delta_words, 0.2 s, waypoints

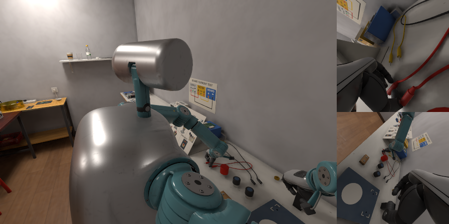R 397 454 378, 34 94 5, -13 0 99, 8, tips 17 30 107, 18 63 108, 6 44 74. L 234 700 859, -21 98 4, 3 5 -100, 8, tips 17 -30 107, 18 -64 108, 6 -43 74. Base. Camera 698, -1 36 93, 100 4 0

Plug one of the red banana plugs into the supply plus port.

R right 1 away 1 tipaway 0 close 1t500500499i500500500m500500499 L down 1 tipaway 0 close 1t501498500i500503500m500500500 B500500500
